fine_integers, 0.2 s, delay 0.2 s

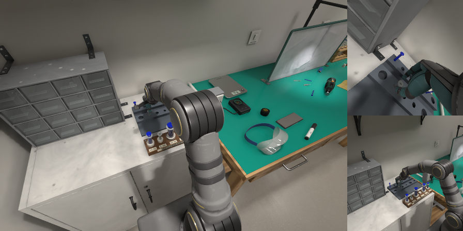R 583 5 53, 0 0 -100, 100 -1 0, 13, tips 12 21 104, 13 58 105, 5 36 63. Base. Head -24 46. Camera 13 126 603, 63 -28 -72, -41 -91 0
58328,549,5295,22340,22074,1,1330,1237,2106,10409,1302,5774,10511,532,3618,6265,0,0,0,-4202,8030

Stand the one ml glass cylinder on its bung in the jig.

58329,532,3886,22334,22070,17,541,1297,2641,10408,1308,5148,10518,451,3626,6228,1,-4,0,-4197,8025
